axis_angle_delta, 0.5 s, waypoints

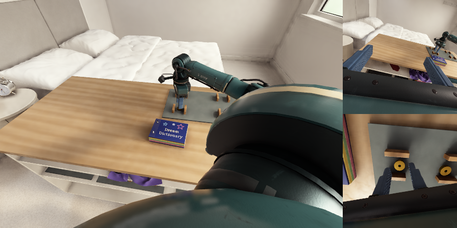R 445 -474 50, 0 0 -100, 80 -59 0, 38. L 390 371 311, 65 -76 -7, -76 -65 -1, 110. Base. Head -45 44. Camera 87 -58 502, 51 -51 -69, -71 -71 0

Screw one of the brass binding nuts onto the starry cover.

right position: -0.1 0.0 -2.7; rotation: 0.01 0.14 -0.99 0.5
base: 0.0 0.0 0.0
head: 0.1 0.0
